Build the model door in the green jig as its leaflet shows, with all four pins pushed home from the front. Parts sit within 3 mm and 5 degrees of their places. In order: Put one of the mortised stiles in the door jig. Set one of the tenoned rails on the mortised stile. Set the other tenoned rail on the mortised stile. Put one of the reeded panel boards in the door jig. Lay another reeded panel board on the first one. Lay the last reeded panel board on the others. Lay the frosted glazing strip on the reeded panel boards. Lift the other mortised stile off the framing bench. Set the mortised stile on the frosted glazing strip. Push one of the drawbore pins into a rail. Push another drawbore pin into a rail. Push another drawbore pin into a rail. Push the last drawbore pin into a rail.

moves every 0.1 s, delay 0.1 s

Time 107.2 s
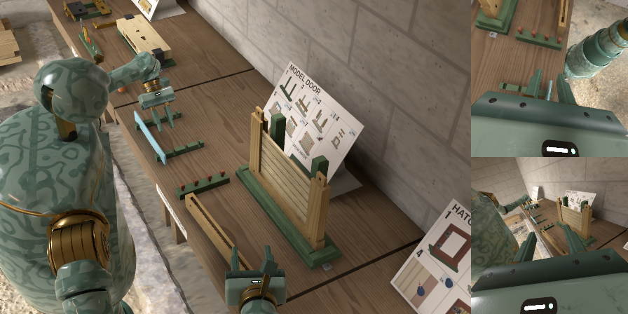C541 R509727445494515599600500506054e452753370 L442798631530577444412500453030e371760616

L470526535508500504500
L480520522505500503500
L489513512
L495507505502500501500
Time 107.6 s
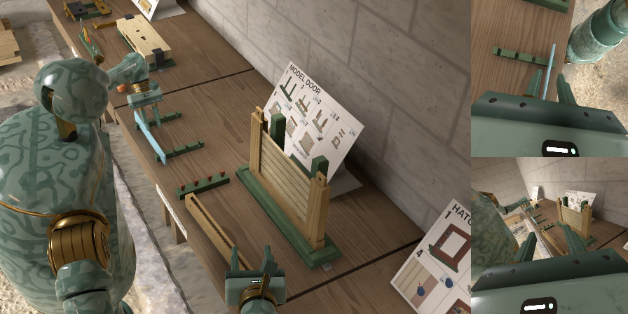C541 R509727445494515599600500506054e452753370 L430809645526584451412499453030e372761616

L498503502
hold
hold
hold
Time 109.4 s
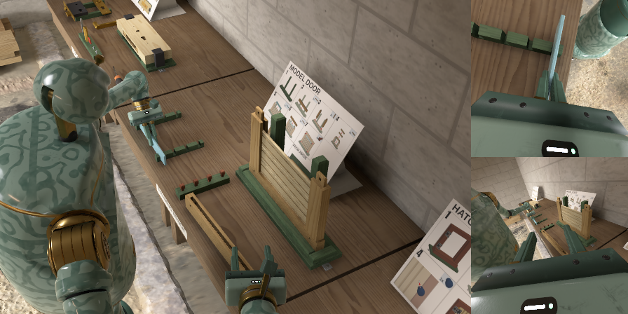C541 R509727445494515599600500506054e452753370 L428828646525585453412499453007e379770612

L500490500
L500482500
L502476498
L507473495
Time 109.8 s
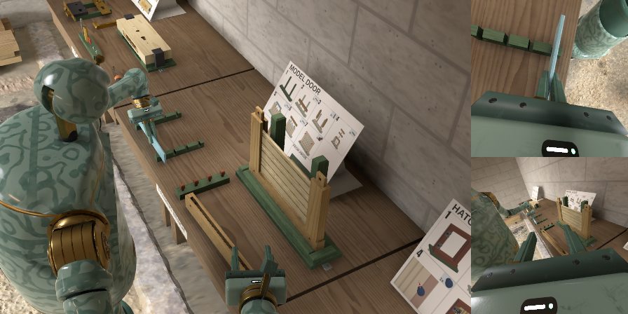C541 R509727445494515599600500506054e452753370 L429824647525585453412500453007e377769612

L517467487
L528461478
L536459472e501486510
L540459469e507486512
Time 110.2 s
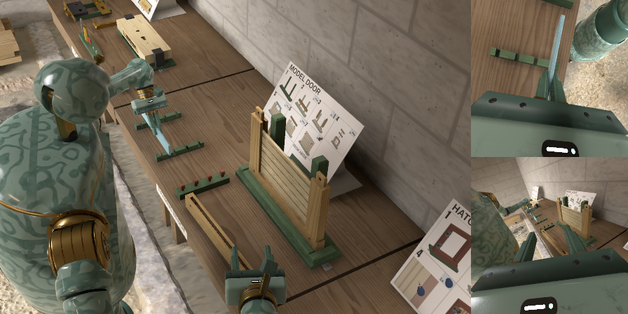C541 R509727445494515599600500506054e452753370 L435811642524585454412500453007e373763615

L543459467e512484514
L544460466e516482516
L545461466e521479518
L545462466499500499500e526477518
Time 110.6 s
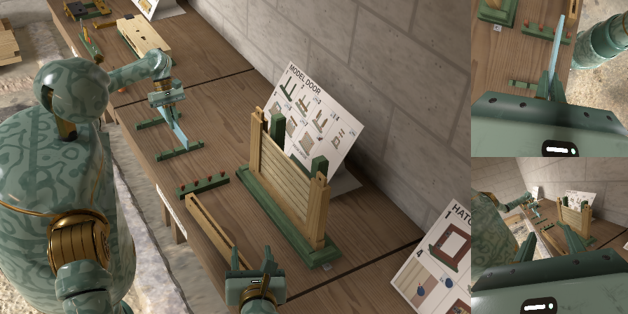C541 R509727445494515599600500506054e452753370 L453794628524585453412499453007e377757620

L546463465e531476517
L547465465e537477515
L546467466e541487509
L546468467e547498503
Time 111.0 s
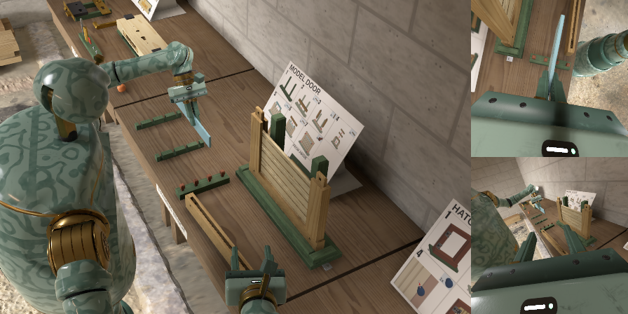C541 R509727445494515599600500506054e452753370 L472780613523585452411499454007e390747628

L548469465e554505497
L550470464e560505492
L550471463e561502487
L550473462
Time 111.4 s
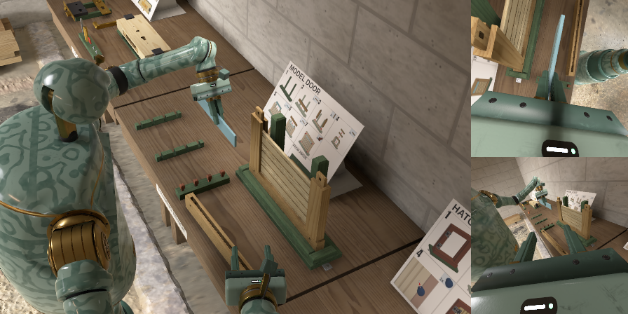C541 R509727445494516599600500506054e452753370 L492767599523585452411499454007e411747627

L551475462
L552476462
L552478461
L552481461
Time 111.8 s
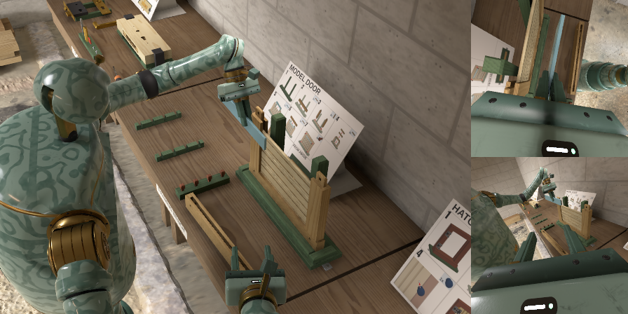C541 R509727445494515599600500506054e452753370 L513757583523585452411499455007e436744618

L553484461
L552488461
L544494467
L534501475
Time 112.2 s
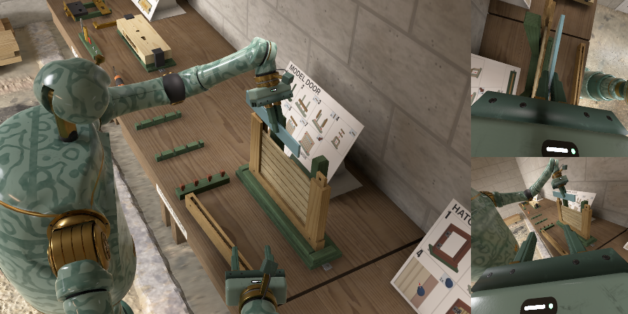C541 R509727445494515599600500506054e452753370 L534751566523585452411498455007e458737603

L520509486
L509515494
L502516499e500513495
L500514501
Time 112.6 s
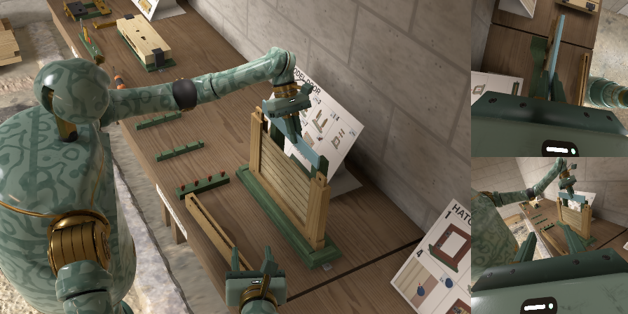C541 R509727445494515599600500506054e452753370 L543755559524585452411499455007e464736593

L500510500
L500505500
hold
hold
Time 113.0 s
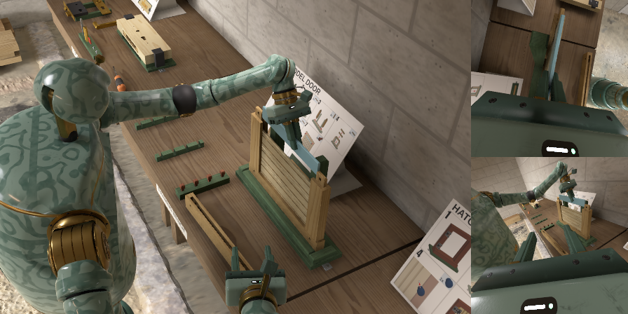C541 R509727445494515599600500506054e452753370 L544759559524585452411500455007e464740593

hold
L499503500500500501500
L499506501
L499507501
L499507500
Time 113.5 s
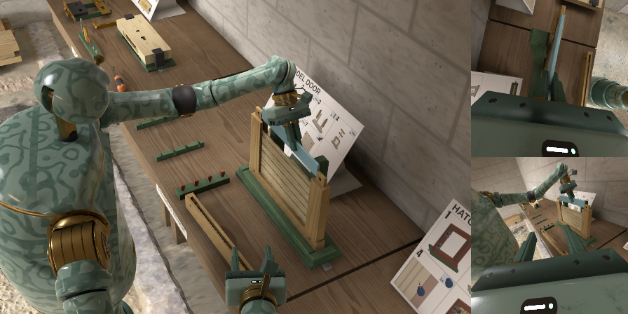C541 R509727445494515599600500506054e452753370 L544761559523585452411499455007e464741592

L499509500
L500511500
L500514500
L500516500
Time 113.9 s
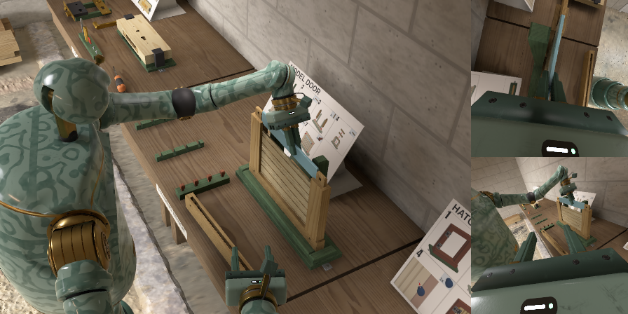C541 R509727445494515599600500506054e452753370 L543765559523585452411499455007e463743592

L499514500
L499511500
L499505500
hold
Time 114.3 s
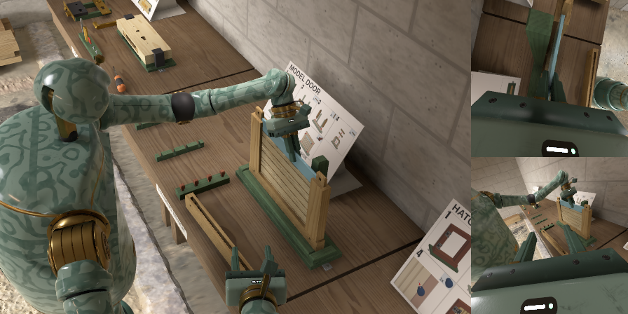C541 R509727445494515599600500506054e452753370 L543771559523585452411499455007e462746592

hold
hold
L500502500500500500524
hold
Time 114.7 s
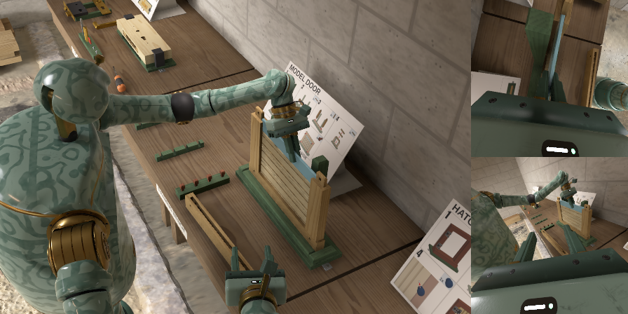C541 R509727445494515599600500506054e452753370 L543771559523585452411499455009e462746592

hold
L499499500
R499502503 L499494500
R498507509 L499487500
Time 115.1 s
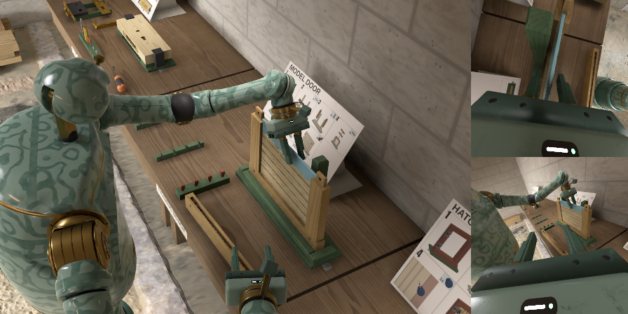C541 R509727445494515599600500506054e452753370 L543771559523585452411499455031e462747592

R496515519499499500500 L498478499
R495524531497499499500 L496472498
R493531541495497498500 L487470494
R492536547493495497500 L474471487
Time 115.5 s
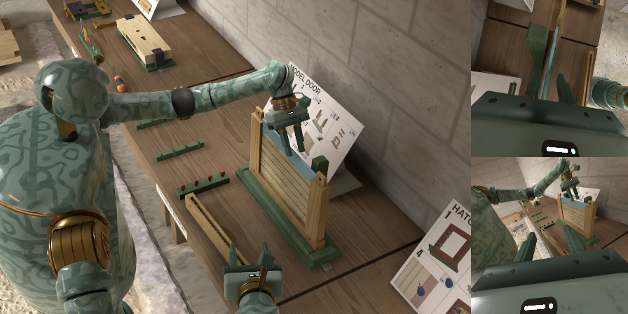C541 R508735455493518598600500507054e452756372 L542762559524585452411499455031e463743593

R491539549490494497500 L462478481
R490540549489493496500 L456484477
R490540549488492496500 L461491480
R491540550488492496500e528514531 L473496486
